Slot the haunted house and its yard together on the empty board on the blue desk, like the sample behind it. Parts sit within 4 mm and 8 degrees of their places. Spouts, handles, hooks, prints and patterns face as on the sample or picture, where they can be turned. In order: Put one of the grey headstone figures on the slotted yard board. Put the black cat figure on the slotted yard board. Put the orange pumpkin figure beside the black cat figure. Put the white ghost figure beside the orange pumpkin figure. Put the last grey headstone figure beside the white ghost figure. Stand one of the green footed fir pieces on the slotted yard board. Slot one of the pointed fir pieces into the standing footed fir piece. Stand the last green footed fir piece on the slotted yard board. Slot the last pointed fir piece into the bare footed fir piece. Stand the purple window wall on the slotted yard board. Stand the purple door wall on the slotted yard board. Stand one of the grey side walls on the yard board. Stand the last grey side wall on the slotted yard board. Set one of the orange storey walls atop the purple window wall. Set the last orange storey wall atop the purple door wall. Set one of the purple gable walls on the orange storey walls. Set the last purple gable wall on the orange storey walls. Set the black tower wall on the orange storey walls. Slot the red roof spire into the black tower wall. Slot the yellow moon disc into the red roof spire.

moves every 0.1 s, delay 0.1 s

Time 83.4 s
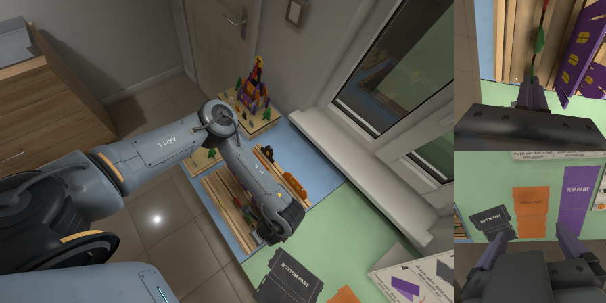C563 R602649199500600500568500426094e589528146 L529696265500600500583500556003e490595318 E547563

L500475500e502484505
L500471500e507472504
L499470501e507468504
L496470507e500469508
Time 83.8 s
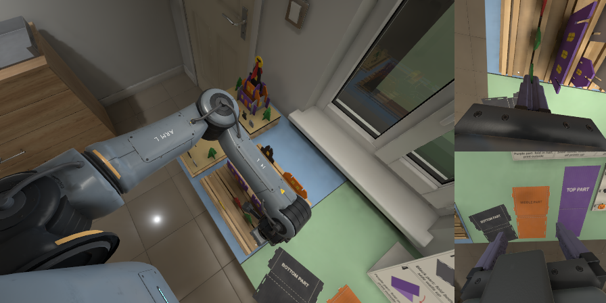C563 R602649199500600500568500426094e589528146 L529685265500600500583500556003e492584321 E547563

L492472514e493467513
L486476525e482470520
L480480533
L476484538
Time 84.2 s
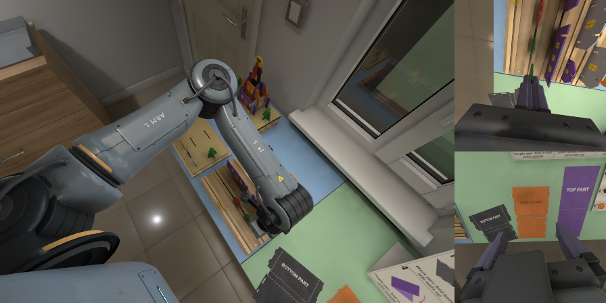C563 R602649199500600500568500426094e589528146 L524673273500600500583500556003e484572329 E547563

L476487540
L475490541
L475492541e455488520
L475495541e456488516
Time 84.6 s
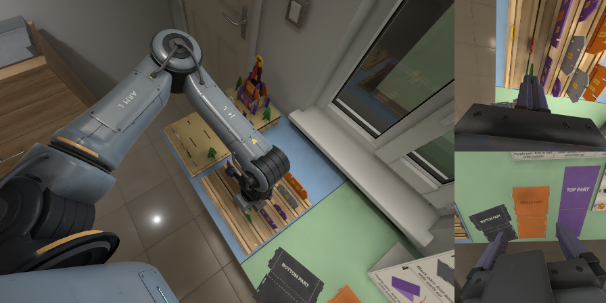C563 R602648199500600500568500426094e589528146 L513667291500600500583500556003e464566340 E547563

L476496541
L475498542
L475499542
L476500541
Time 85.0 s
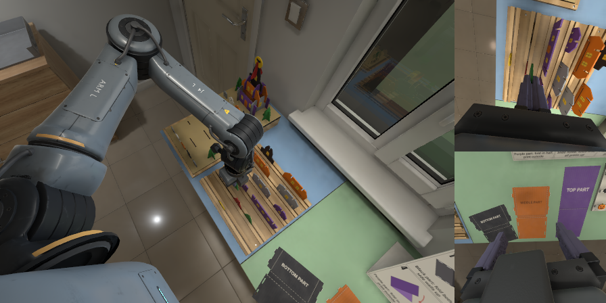C563 R602649199500600500568500426094e589528146 L502666310500600500583500556003e443565345 E547563

L476502541
L475503541
L475503541
L475505541
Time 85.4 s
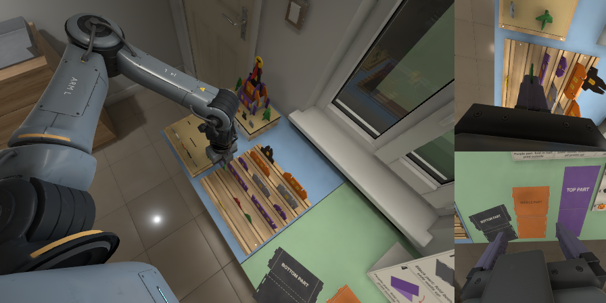C563 R602649199500600500568500426094e589528146 L491667328500600500583500556003e426566345 E547563

L475506541
L475508541
L476509541
L476511541
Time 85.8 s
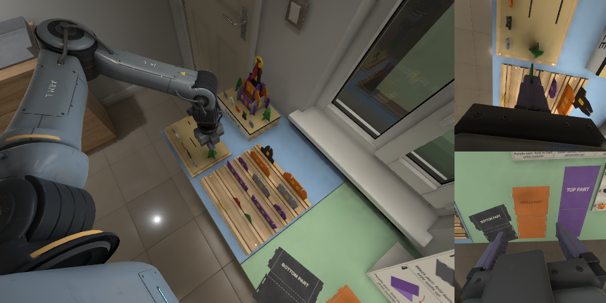C563 R602649199500600500568500426094e589528146 L480670347500600500583500556003e414567343 E547563

L475513541
L475515541e492502497
L476517542e498503499
L476518542e502506500
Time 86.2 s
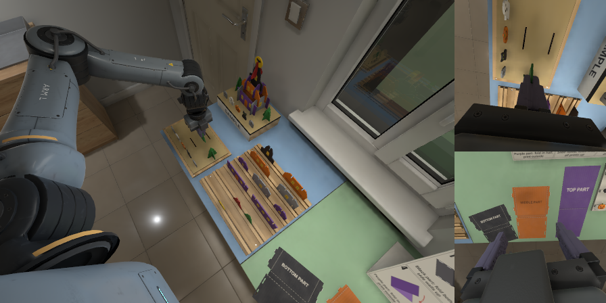C563 R602649199500600500568500426094e589529146 L469676365500600500583500556003e411569342 E547563

L475519541
L476520541
L476520540
L476519539
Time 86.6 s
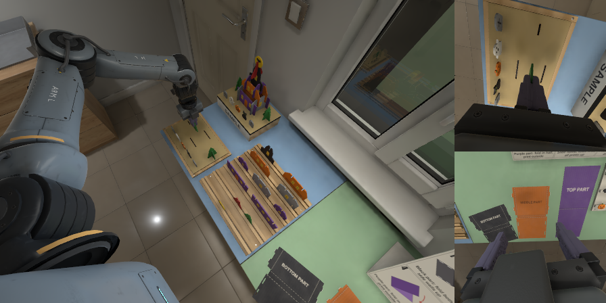C563 R602649199500600500568500426094e589528146 L457686386500600499583500556003e415573343 E547563

L478517535
L484514527
L490511518
L496508509
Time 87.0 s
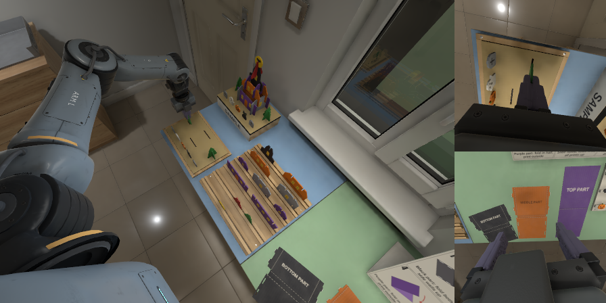C563 R602649199500600500568500426094e589528146 L449693399500600500583500556003e422579343 E547563

L499505503
hold
hold
hold
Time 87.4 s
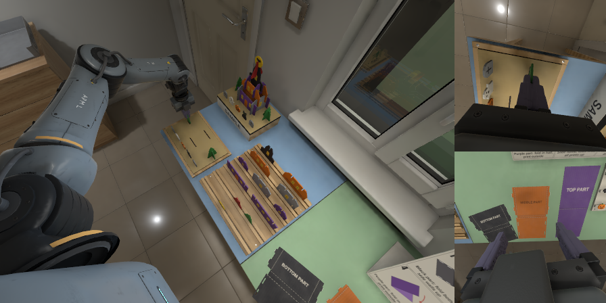C563 R602649199500600500568500426094e589528146 L449694399500600500583500556003e423580343 E547563

L500501499
L499503499500501500500
L499504499
L500505500
L500505500
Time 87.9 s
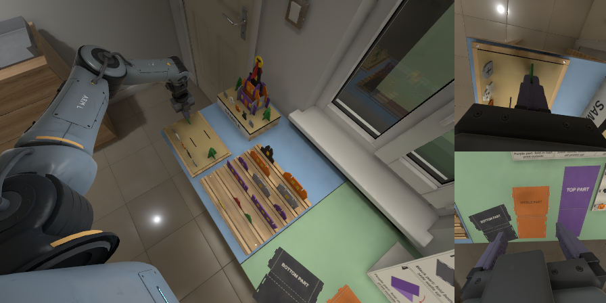C563 R602649199500600500568500426094e589528146 L449696399500600500583500555003e424581343 E547563

L500505499
L500505500
L500505500500500500500
L499505499
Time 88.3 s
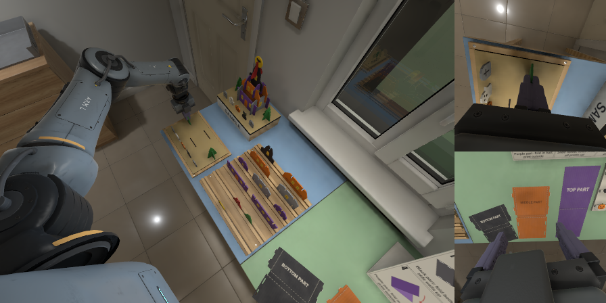C563 R602649199500600500568500426094e589528146 L449697399500600500583500555003e425583343 E547563

L499505499
L499505499
hold
hold
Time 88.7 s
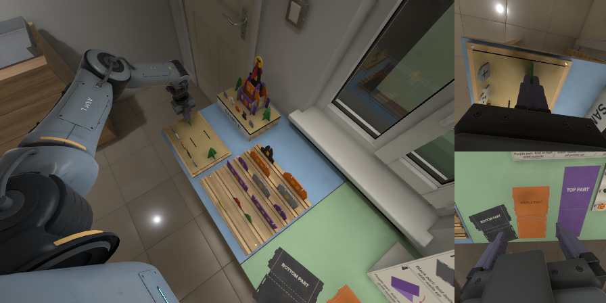C563 R602649199500600500568500426094e589528146 L449698399500600500583500555003e425583343 E547563

L499501499500500500525
hold
hold
hold
hold
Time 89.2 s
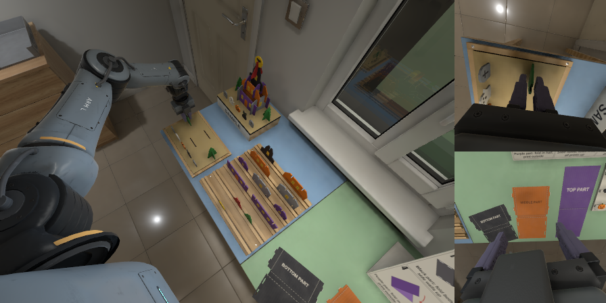C563 R602649199500600500568500426094e589528146 L448699399500600500583500555028e424583343 E547563

L501499501
hold
L500500500
hold
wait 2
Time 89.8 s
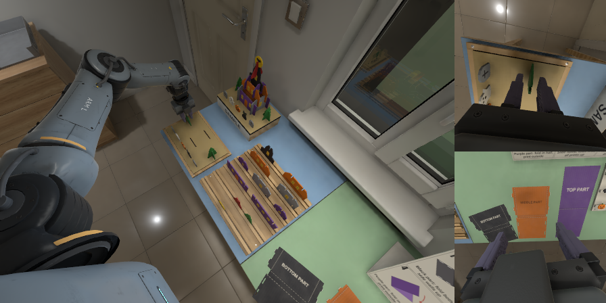C563 R602649199500600500568500426094e589528146 L449699399500600500583500555028e425583343 E547563

L500494500
L500488500
L500483501
L501481499
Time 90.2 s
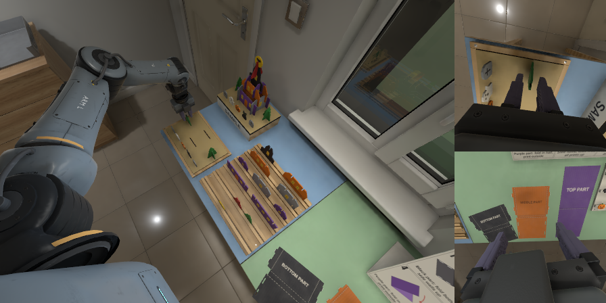C563 R602649199500600500568500426094e589528146 L449694399500600500583500555028e422580343 E547563

L505483492
L509486484
L516489473
L522491464
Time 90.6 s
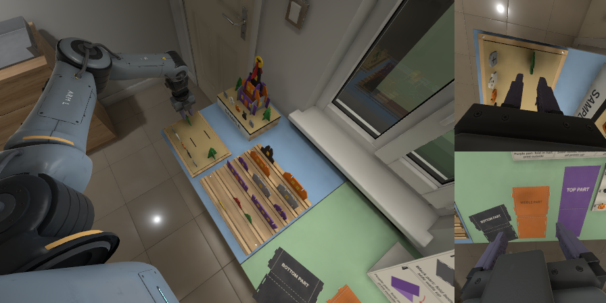C563 R602649199500600500568500426094e589528146 L453687392500600501583499555028e416575343 E547563

L525493457
L527495454
L528496453
L528497454e503496501
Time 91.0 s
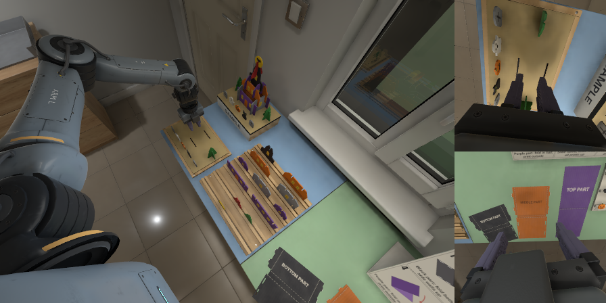C563 R602649199500600500568500426094e589528146 L465685372500600501583499555028e411574342 E547563

L527498454
L528498454
L528500453
L528500454
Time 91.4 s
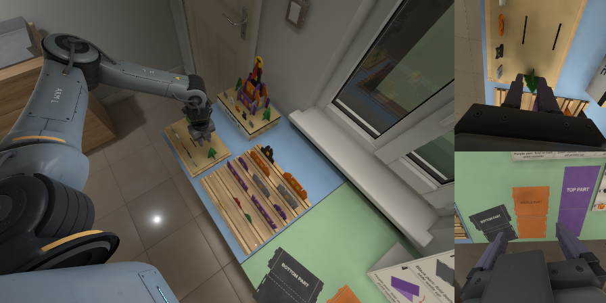C563 R602649199500600500568500426094e589528146 L477684351500600501583499555028e416574343 E547563

L528500454e525501505
L527500453
L527500454
L528501454
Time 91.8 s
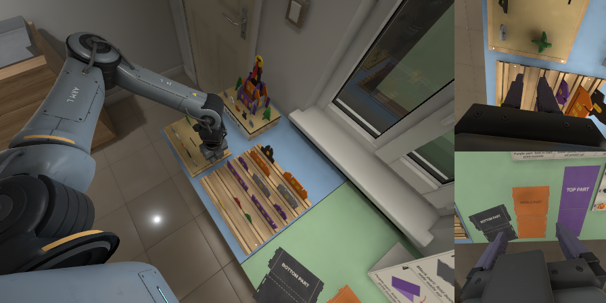C563 R602648199500600500568500426094e589528146 L491683328500600501583499555028e428575345 E547563

L528502454
L528501454
L528501454e546508494
L527502454e548507491
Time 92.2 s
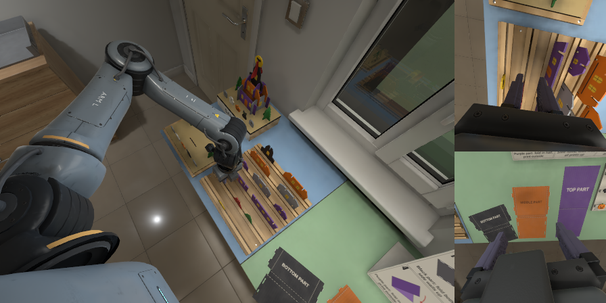C563 R602648199500600500568500426094e589527146 L502684309500600501583500555028e447579343 E547563

L528502454
L527501454
L526501456
L523501460
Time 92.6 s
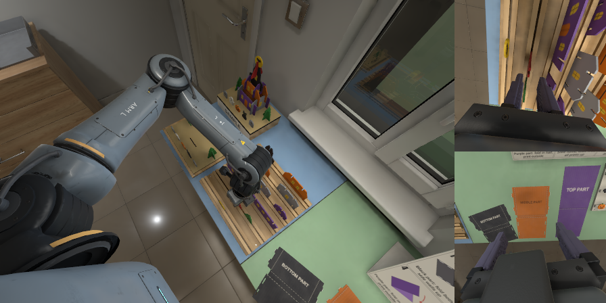C563 R602649199500600500568500426094e589528146 L514685289500600500583500555028e468584337 E547563

L518501470
L512501481e521501488
L506500491e511499494
hold
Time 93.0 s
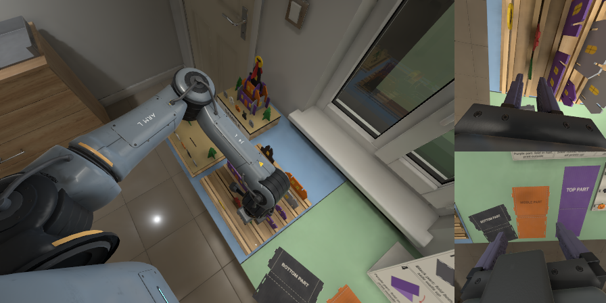C563 R602649199500600500568500426094e589528146 L520685279500600500583499555028e478586331 E547563

hold
hold
hold
L500505500500499500500
